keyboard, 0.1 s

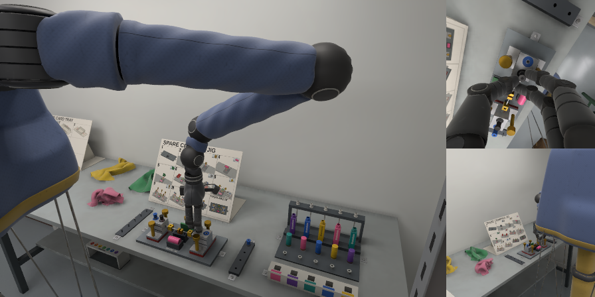R -111 640 852, -1 100 1, -9 1 -100, 0, tips 0 -13 176, 15 18 178, -15 -1 173. Base. Camera 1543, -1 38 92, 100 3 0

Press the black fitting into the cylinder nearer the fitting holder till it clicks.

> r1 s1 z4 thumb 0 -2 0 index 0 2 -1
